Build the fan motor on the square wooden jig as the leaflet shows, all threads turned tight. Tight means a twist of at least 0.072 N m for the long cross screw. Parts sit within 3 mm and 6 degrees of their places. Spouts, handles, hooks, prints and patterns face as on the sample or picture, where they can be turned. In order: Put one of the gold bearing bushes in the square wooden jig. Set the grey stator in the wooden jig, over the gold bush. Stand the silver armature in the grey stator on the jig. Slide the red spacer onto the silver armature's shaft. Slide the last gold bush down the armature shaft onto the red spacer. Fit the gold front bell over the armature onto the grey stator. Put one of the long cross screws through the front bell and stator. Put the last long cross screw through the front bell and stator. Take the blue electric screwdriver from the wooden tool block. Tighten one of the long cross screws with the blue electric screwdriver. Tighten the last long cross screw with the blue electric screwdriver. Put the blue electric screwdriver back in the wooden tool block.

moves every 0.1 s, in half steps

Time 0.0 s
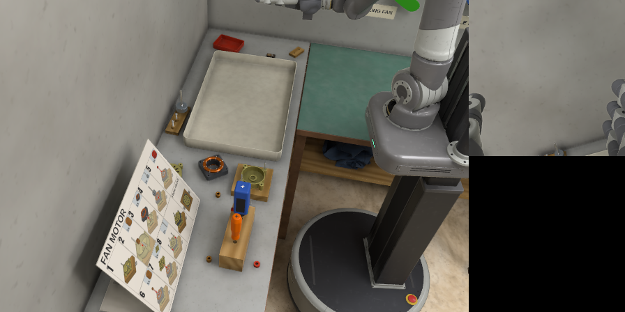C548 R532691594403507522523537590152t500408676i530590678m500590678r470590678e633614520

hold
Ri500503499r500503499
Ri500513494r500513494
Ri500520490r500520490
Ri500528483r500528483
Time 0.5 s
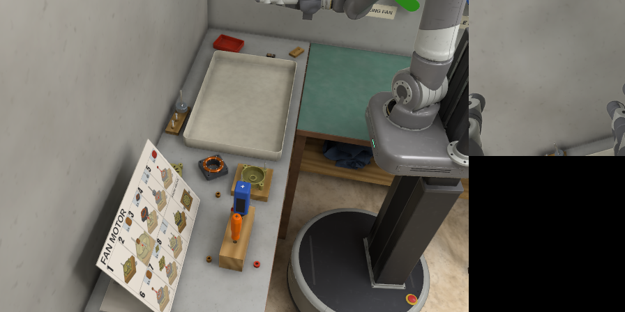C548 R532691594403507522523537590152t500408676i530605671m500590678r470605671e633614520

Ri500522485r500522485
Ri500512491r500512491
Ri500506495r500506495
Ri500503497r500503497
Rt500501500m500499500
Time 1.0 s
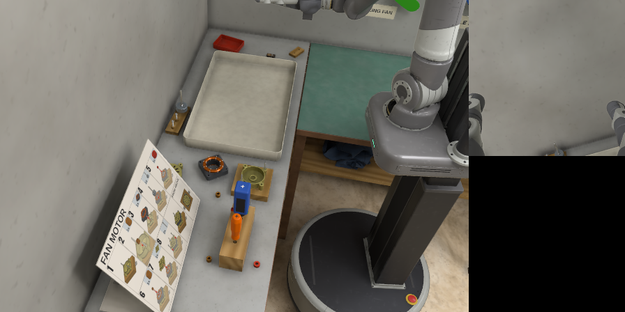C548 R532691594403507522523537590152t500407676i530622659m500590678r470622659e633614520

R499502496499498496500t500509500i500502498m500491500r500502498
R498506492499492488500t500512500m500488500
R496510487497486480500t500511499m500489499
R494512485497484474500t500509499m500490499
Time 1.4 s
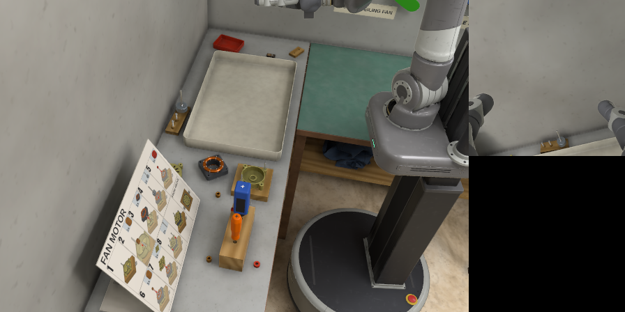C548 R531693592403518514520536591134t500420676i530622660m500577678r470622660e634614518

R493514481498482469500t500508500m500489500
R492518479497480468500t500507500m500488500
R492520477497478468500t500507500m500488500
R490520478498478469500t500507500m500488500
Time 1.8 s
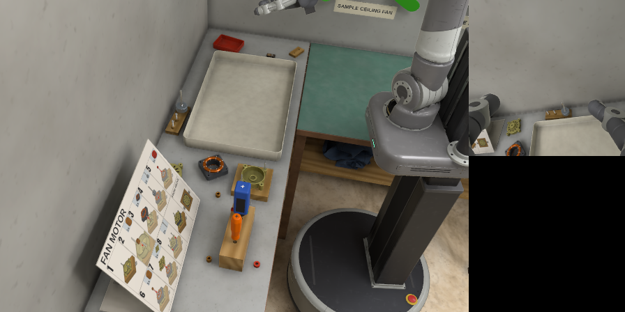C548 R530697587409541499514534593111t500428676i530622660m500563678r470622660e635614517

R489522474500478469500t500507500m500488500
R488524470500478469500t500508500m500488500
R486528466502476470500t500509500m500488500
R486532464502476470500t500509500m500488500
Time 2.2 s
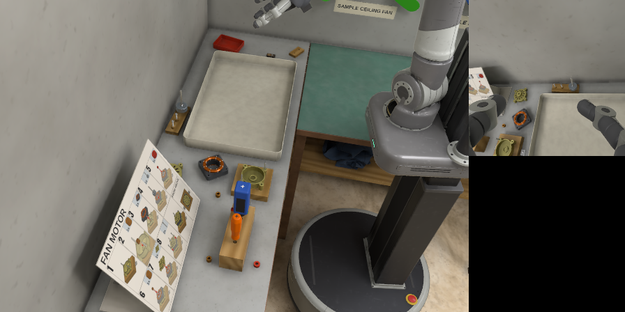C548 R527704580422560484505532595089t500436676i530622660m500548678r470622660e632614520

R484538459503474472500t500510499m500488500
R482542451505472474500t500510499m500488500
R480548445508472475500t500510500m500488500
R476554438509470479500t500509500m500488500
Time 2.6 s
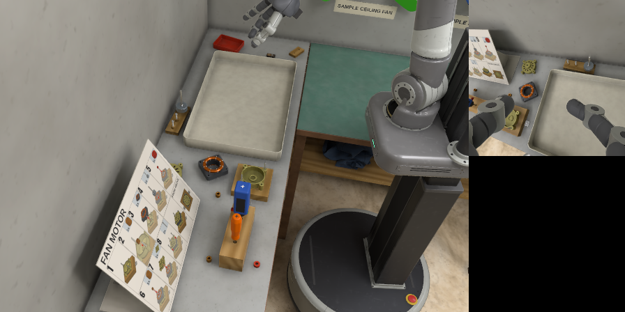C548 R523714568440575472491528596064t500447676i530622660m500534678r470622660e627615525

R476562430510470483500t500512500m500488500
R475566426511468487500t500512500m500494500
R474568422510468491500t500512500m500495500
R474568422510470493500t500512500m500496500
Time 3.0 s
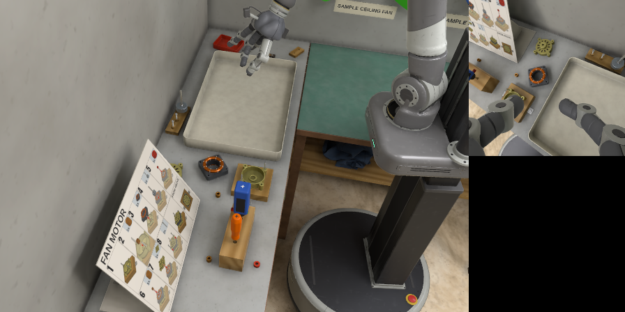C548 R518729551455583465470522593042t500460676i530622660m500525678r470622660e618617529

R474570422511470495500t500512500
R474570422510470499500t500512500
R474568422508472500500t500501500m500498500
R476568422508472500500t500507498i500501499m500487496r500501499
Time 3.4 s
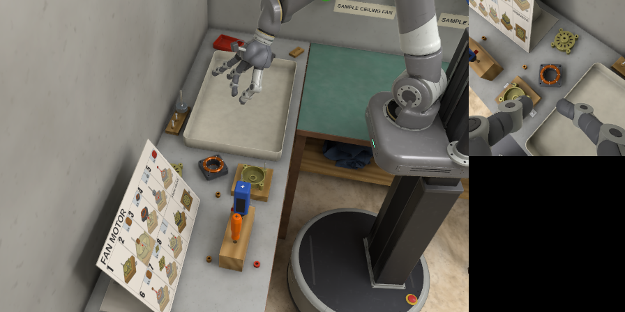C548 R512745534465586462449517585029t500469676i530622660m500522678r470622660e608621533

R475570420510470499500t500504500i500503497m500501500r500503497e447526517
R474570422512470499500m500503500
R475568424512472499500t500503501
R476568422514472498500t500504499i500502498m500492498r500502498
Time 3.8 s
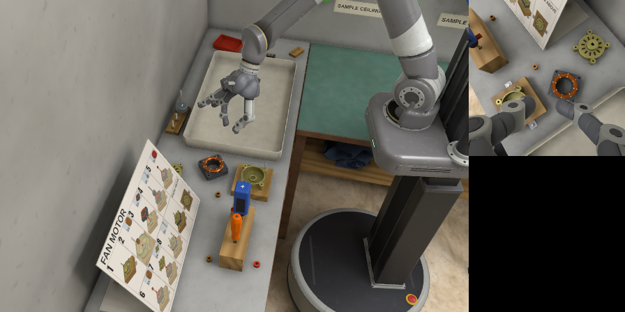C548 R506761516476590463431511572024t500474676i530621660m500522677r470621660e594628535

R478560429516474498500t500501500i500503497m500501500r500503497
R481550441515478496500t500501500i500505496m500502501r500505496
R486538456513484496500
R490524472510490497500i500504496r500504496
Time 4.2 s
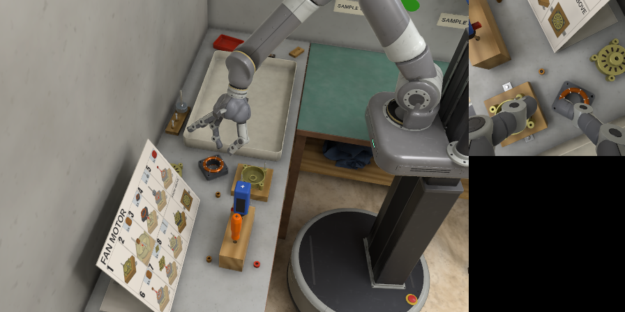C548 R502772504484594470421506561023t500475676i530624657m500522678r470624657e582634529

R496512485506494498500i500501499r500501499
hold
hold
hold
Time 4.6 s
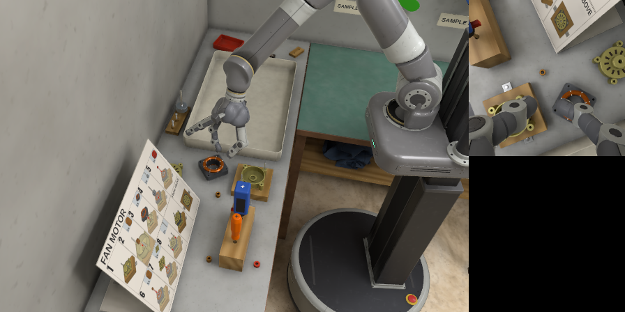C548 R502773503485595471420505560023t500475676i530625657m500522678r470625657e580635526

hold
R495510489503496497500
R492522477509492495500
R488532466515488494500
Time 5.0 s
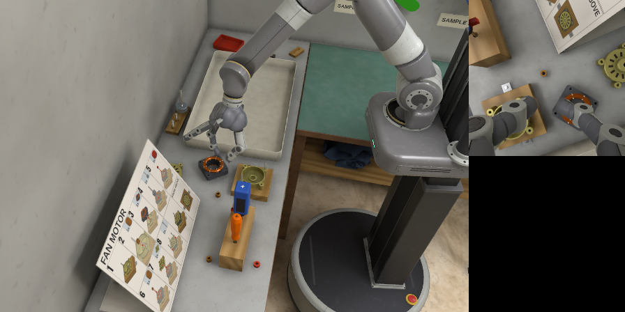C548 R501776500489596475418505556023t500475676i530625657m500522678r470625657e577637524

R486538458521486492500
R488544458523486492500
R489546461523486494500
R492544471521488494500
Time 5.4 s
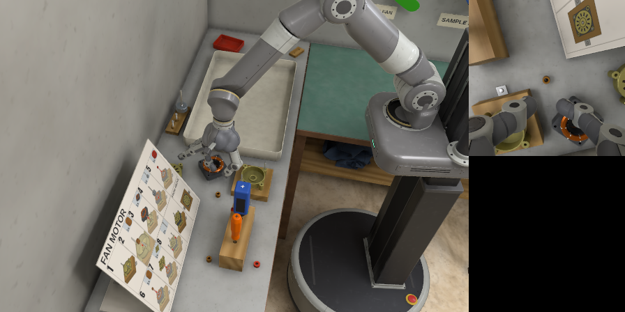C548 R498786492497599490412502548023t500475676i530625657m500522678r470625657e568644509

R494540479515492496500
R496532487510496497500
R498522492506498498500
R499512498
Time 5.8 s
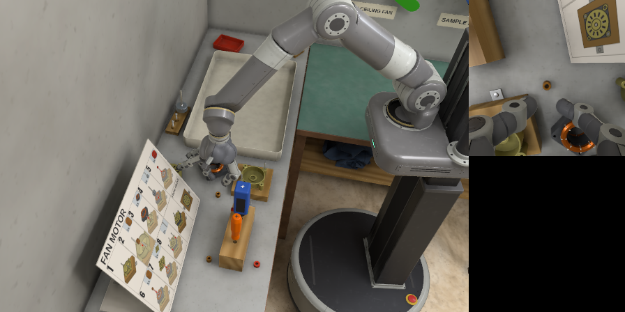C548 R498793489500600496411501545023t500475676i530625657m500522678r470625657e564650501

hold
hold
hold
R499516498
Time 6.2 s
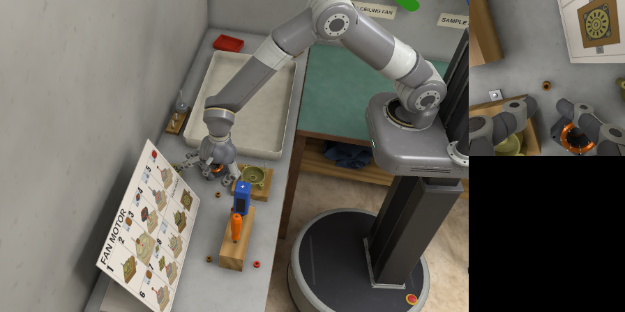C548 R497793489499600496411501545023t500475676i530625657m500522678r470625657e563650501

R499534498
R499550498
R499554498
R502550499
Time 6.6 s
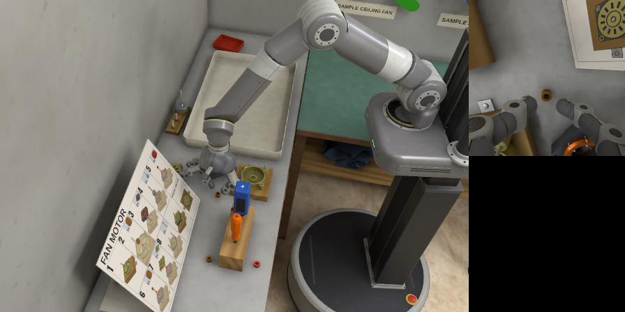C548 R497804489500600496411501545023t500475676i530625657m500522678r470625657e559656500

R502542499
R500530500
R500520500
R500510500
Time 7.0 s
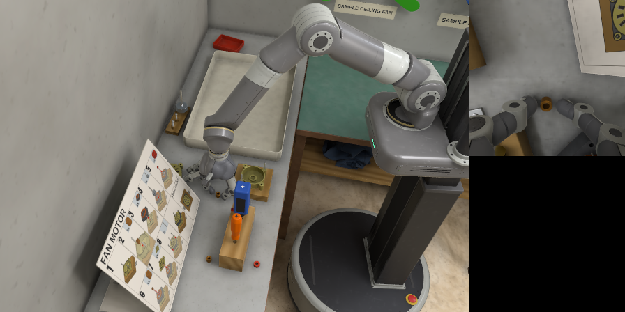C548 R497810489499600496411501545023t500475676i530625657m500522678r470625657e556661500

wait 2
Rt500505500m500496500
R502502499
Rm500495500
Rt500505500m500495500
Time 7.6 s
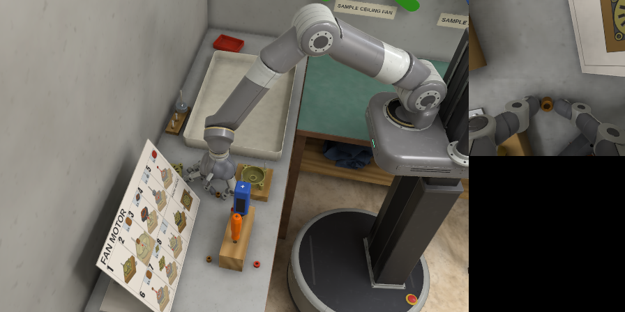C548 R498810488499600496411501545017t500479676i530625657m500519678r470625657e556661499

Rt500505500m500495500
Rt500505500m500495500
Rt500502499i500499501m500497499r500499501
Rt500503498i500495505m500494497r500495505
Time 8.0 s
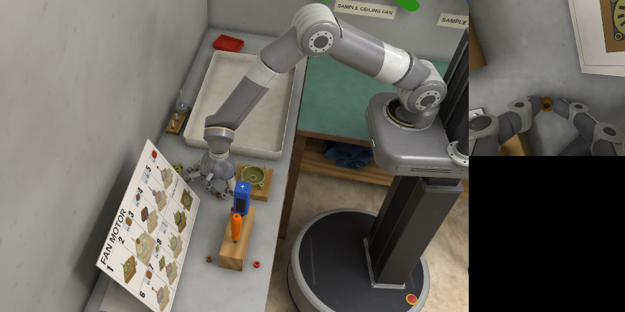C548 R498810488499600496411501545012t500481676i530625657m500517679r470625657e556661500

Ri500493506r500493506
Rt500505499i500492506m500493498r500492506
Rt500505499i500495504r500495504
hold
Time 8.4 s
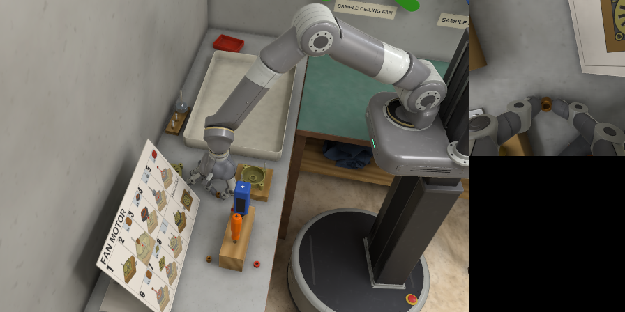C548 R498810488500600496411501545011t500481676i530613667m500516678r470613667e556661500

Ri500501499r500501499
R500494500
R500478500
R503454503497502503500
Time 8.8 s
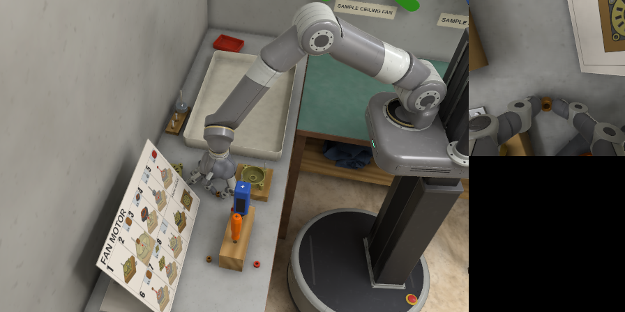C548 R498808488499600496411501545011t500481676i530610669m500516678r470610669e557660500

R508430506490508507500
R518422512482516509500
R528426517479520512500
R538434518477524515500
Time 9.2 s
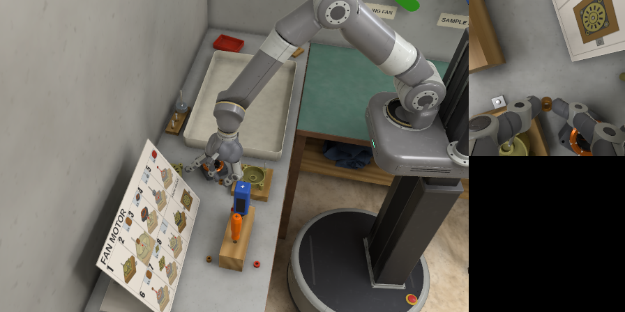C548 R501792490490598485416500554011t500481676i530609669m500516678r470609669e567645510

R550442521479528512500
R562454528482530511500
R574470533486530510500
R576490535490530509500
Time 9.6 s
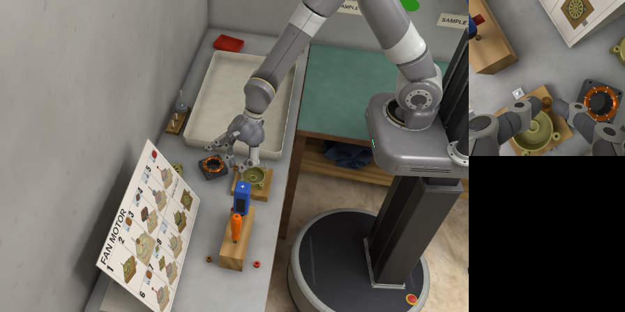C548 R514782496476594477431500572011t500481676i530609669m500516678r470609669e582633525

R572510534493528506500
R555526526496522501500
R533534516498512499500
R516536506498506499500
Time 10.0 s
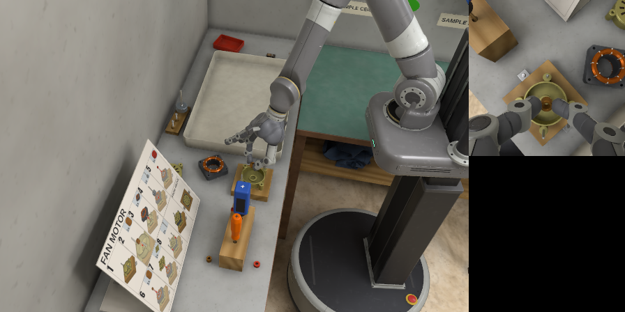C548 R526786502470593478443501582011t500481676i530609669m500516678r470609669e586633537

R506536500
R500536500
R498534501
R500532500
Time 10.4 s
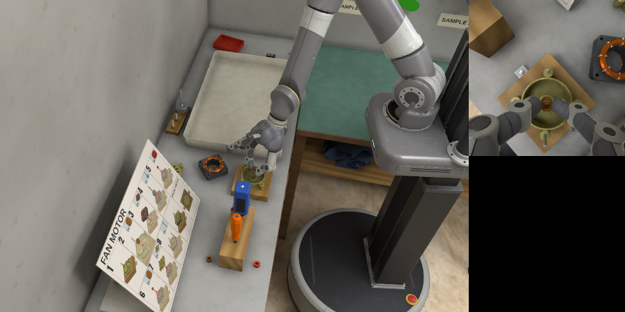C548 R527794502470593478444502583011t500481676i530609669m500516678r470609669e580640542

R502530501
R502522501
R500508500
hold
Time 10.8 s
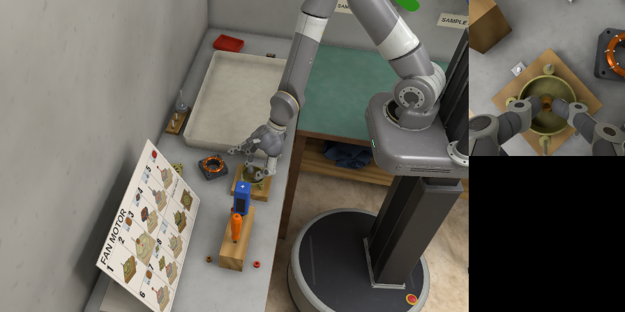C548 R527799502470593478444502583011t500481676i530609669m500516678r470609669e577644545

hold
hold
R500504500
R500508500502500501500
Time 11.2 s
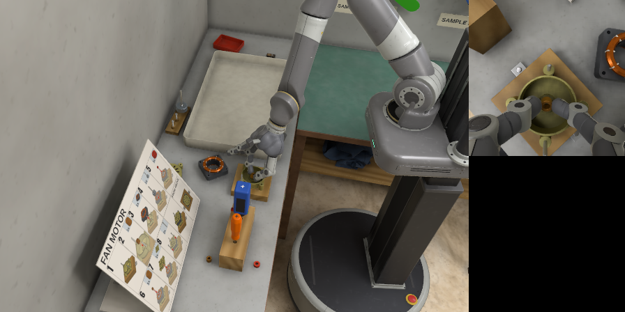C548 R527799502470593478444501583011t500481676i530609669m500516678r470609669e577644545

R500508500
R500506500500500500500
R502504501
R503502503
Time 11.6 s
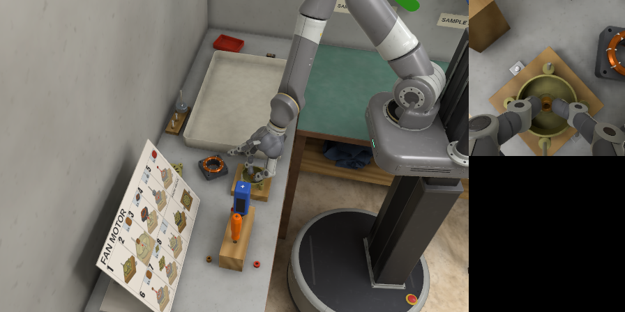C548 R528800502469593479444501583011t500481676i530609669m500516678r470609669e576645545

R503500503501500498500
R502500501503500495500
R500502500506500492500
R500502500509500487500
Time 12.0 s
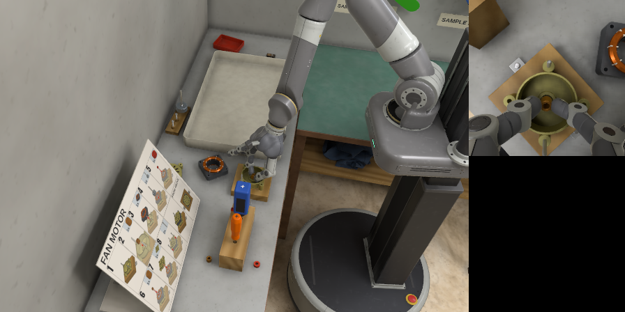C548 R528800503474595482444501583011t500481676i530609669m500515678r470609669e575643539

R499502498508500485500
R497502497508500485500
R495502497509500487500
R495502495511500487500
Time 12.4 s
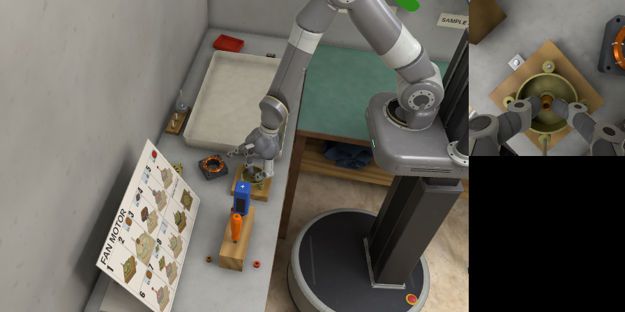C548 R527801502484598488444501583011t500481676i530609669m500515678r470609669e572640519

R495502495512500484500
R492502494512500482500e492510405
R495500495509498487500e495510439
R498502499505498495500
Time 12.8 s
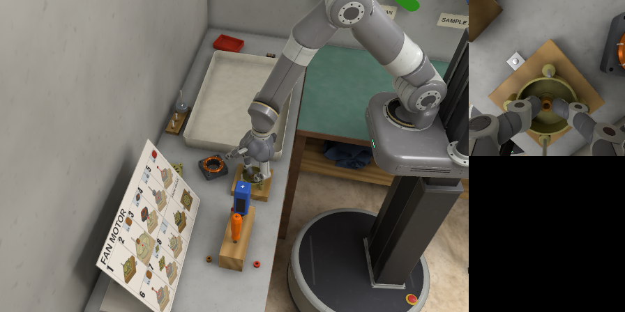C548 R526801501494600495444501583011t500481676i530609669m500516678r470609669e571641501

hold
hold
Rt500503499i500503498m500495498r500503498
Rt500501500i500501499m500499500r500501499
Rt500499500i500501500m500501500r500501500
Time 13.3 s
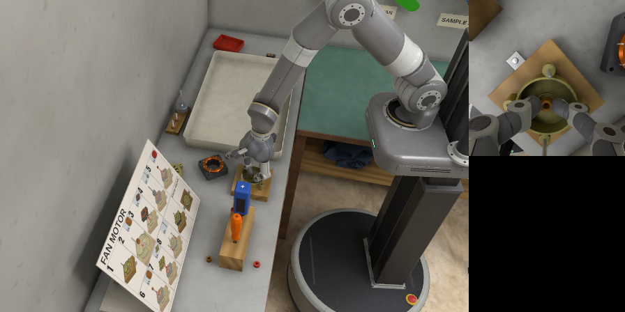C548 R526801501494600495444501583012t500481676i530610669m500516678r470610669e571641500

Rt500497500m500503500
Rt500496500i500499501m500504500r500499501
Ri500499501m500504500r500499501
Rt500497500m500505501
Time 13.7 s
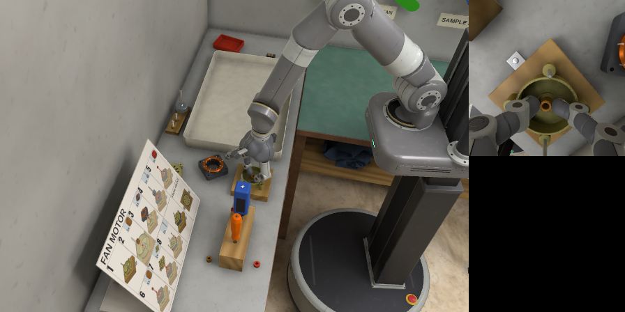C548 R526801501494600495444501583014t500479676i530610669m500516677r470610669e571642500

Rt500497500m500506501
Rt500496500m500507501
hold
Rt500495501m500508502
Rm500509503
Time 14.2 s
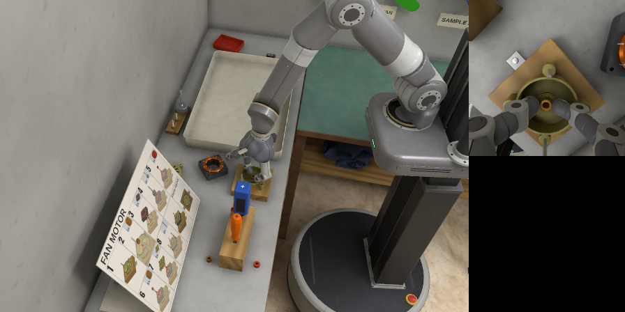C548 R527801501494600495444500583015t500478675i530608670m500517677r470608670e571641500

Rt500495501m500510503
hold
R500494500t500494502m500511503
R500474500
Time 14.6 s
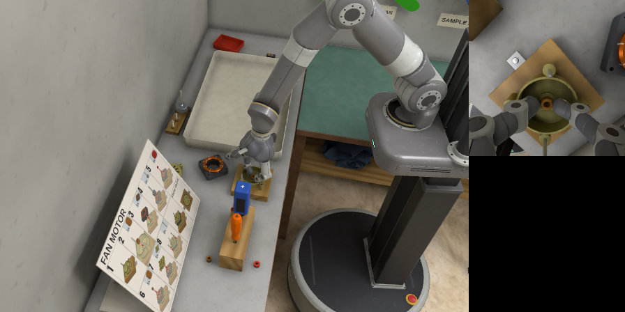C548 R527800501494600495444501583019t500477675i530608670m500519678r470608670e572641500

R500454500m500509503
R500444500t500501500i500505497m500501500r500505497
R501444502t500503499i500508494m500495498r500508494
R500456500t500504499m500494498
